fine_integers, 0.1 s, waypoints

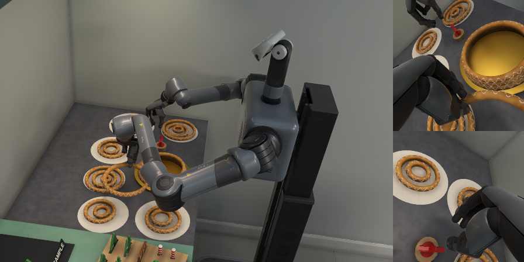R 467 -315 113, -14 6 -99, 90 -40 -15, 25, tips 17 26 123, 25 67 124, 6 67 125, -13 40 66. L 517 -25 121, 1 17 -99, 5 98 17, 6, tips 17 -30 124, 24 -53 124, 6 -52 124, -13 -42 57. Base. Camera 266 1317 1233, 1 -82 -57, -99 -9 11
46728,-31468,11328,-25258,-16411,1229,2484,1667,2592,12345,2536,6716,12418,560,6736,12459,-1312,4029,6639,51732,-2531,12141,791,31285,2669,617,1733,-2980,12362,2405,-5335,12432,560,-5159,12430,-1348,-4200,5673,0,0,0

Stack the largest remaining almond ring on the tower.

45450,-41780,11295,-25359,-16390,1250,2620,1657,2604,12344,2561,6720,12417,560,6755,12466,-1331,4027,6650,48330,-9901,12020,-3790,31325,2692,0,1994,-5778,11340,2315,-4053,11867,560,-3800,11669,-1326,-4125,5724,2,0,10
